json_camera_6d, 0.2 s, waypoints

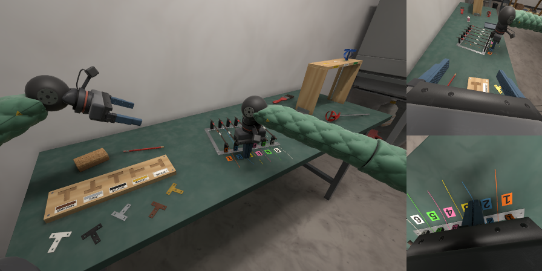R 179 80 748, 0 84 53, -97 12 -19, 1. L -225 -73 581, 76 15 63, 47 53 -70, 110. Camera 1278, 0 -85 -53
{"right": {"position": [0.179, 0.080, 0.748], "rotation": [0.225, 0.521, -0.823, -0.974, 0.120, -0.190], "gripper": 0.001}, "left": {"position": [-0.225, -0.073, 0.581], "rotation": [0.441, -0.832, -0.335, 0.472, 0.533, -0.702], "gripper": 0.110}}

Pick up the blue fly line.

{"right": {"position": [0.180, 0.080, 0.749], "rotation": [0.225, 0.521, -0.823, -0.974, 0.122, -0.190], "gripper": 0.016}, "left": {"position": [-0.225, -0.073, 0.581], "rotation": [0.441, -0.832, -0.336, 0.472, 0.534, -0.702], "gripper": 0.110}}
